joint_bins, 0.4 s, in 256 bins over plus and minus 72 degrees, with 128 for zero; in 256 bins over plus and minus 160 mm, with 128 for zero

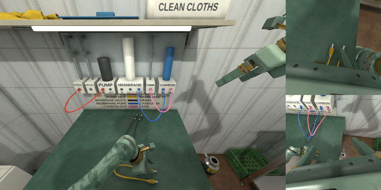R joints 107 70 -61 116 137 -117 69, 426 -307 486, 52 20 -83, 34 -94 -1, 110. L joints 20 11 -45 109 75 -105 -6, 328 -42 61, -3 -55 -84, -100 6 0, 34. Torso joints 422. Base. Head 0 33. Camera 129 -1 619, 84 0 -55, 0 -100 0

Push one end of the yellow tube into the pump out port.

128 128 128 128 128 128 128 255 121 128 133 116 123 144 104 80 128 128 128 128 128 128
